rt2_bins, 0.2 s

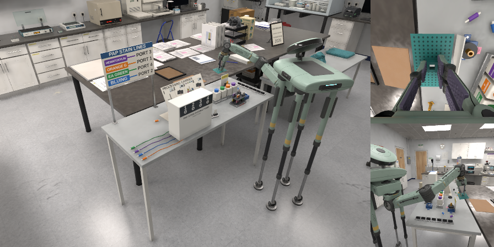R 690 443 1079, 17 12 -98, -84 -49 -21, 21. Base. Camera -1585 1237 2023, 82 -16 -55, -20 -98 -1

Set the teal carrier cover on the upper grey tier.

0 101 134 151 136 120 132 255 128 128 128
